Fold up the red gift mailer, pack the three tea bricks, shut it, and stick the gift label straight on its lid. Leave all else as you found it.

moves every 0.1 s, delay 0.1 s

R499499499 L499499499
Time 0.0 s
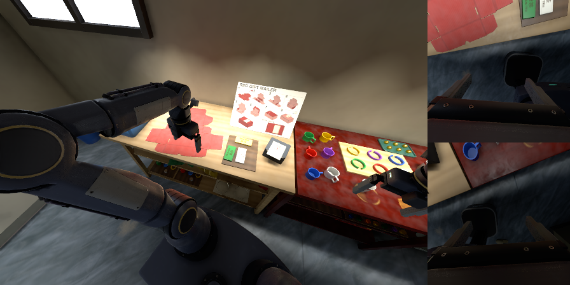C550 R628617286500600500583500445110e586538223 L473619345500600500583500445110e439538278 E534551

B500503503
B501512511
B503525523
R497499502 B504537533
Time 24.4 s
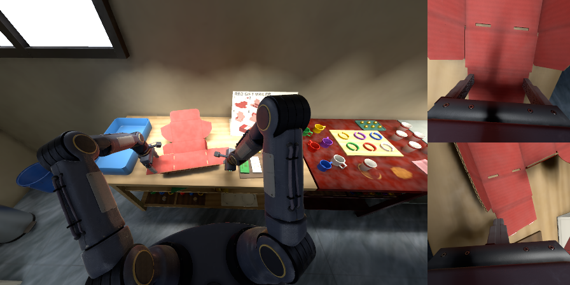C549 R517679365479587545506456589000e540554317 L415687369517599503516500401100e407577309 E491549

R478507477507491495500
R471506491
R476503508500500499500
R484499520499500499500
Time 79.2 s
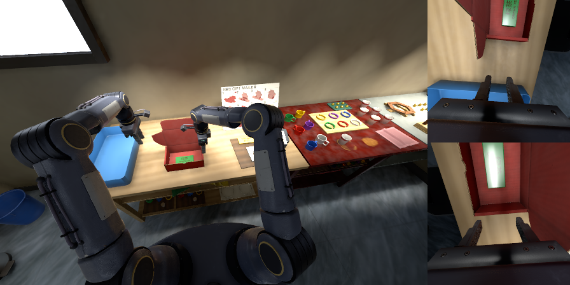C549 R489660381500600500484500599070e536568329 L408640375505600500515500401030e419559300 E491549

R562501508500514500500
R559502506500525500500
R556503505500534500500
R553503505500539500500
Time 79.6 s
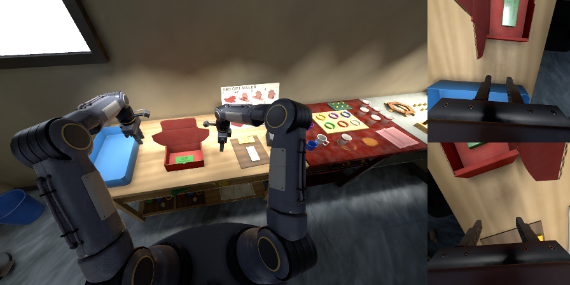C549 R518661385500600500519500598070e553563325 L408640375505600500515500401030e419559300 E491549

R552503505500540500500
R552503504500540500500
R554503504500541500500
R553504504500540500500
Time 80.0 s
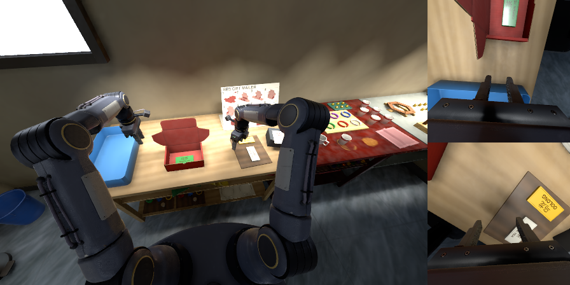C549 R539662387499600500567500574070e558561323 L408640375505600500515500401030e419559300 E491549

R550503505500539500500
R544502504500534500500
R533502502500525499500
R520501501500515499500
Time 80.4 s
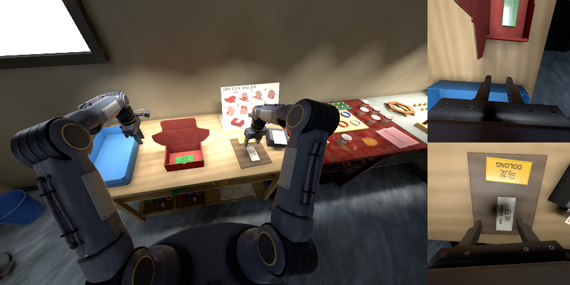C549 R559664389499600500596500528070e564562323 L408640375505600500515500401030e418559300 E491549

R507500500500506500500
hold
hold
hold
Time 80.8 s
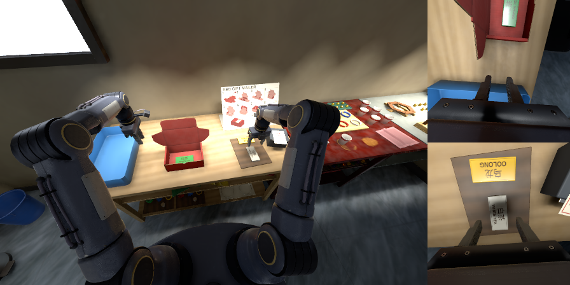C549 R562664389500600500598500519070e565563323 L408640375505600500515500401030e418559300 E491549

hold
hold
R499500499
hold
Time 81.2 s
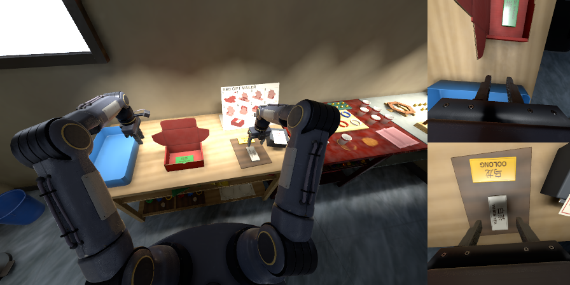C549 R562664389500600500598500519070e565563323 L408640375505600500515500401030e418559300 E491549

hold
hold
R500512496
R501526493
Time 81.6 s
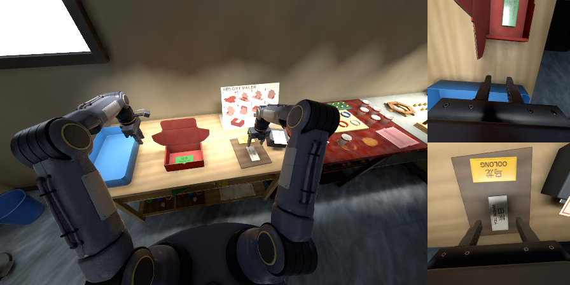C549 R562665389500600500598500519070e565563323 L408640375505600500515500401030e418559300 E491549

R502537491
R502540491
R501532494
R501520498
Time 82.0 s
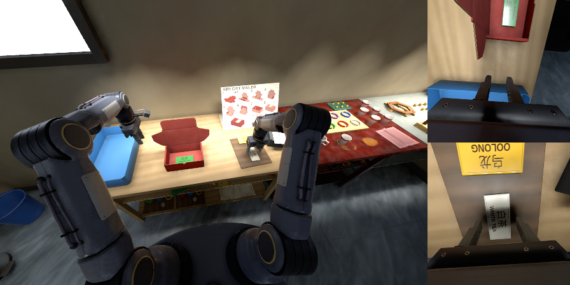C549 R563681386500600500598500519070e565568327 L408640375505600500515500401030e418559300 E491549

R500508499
hold
hold
R500499499500500500478
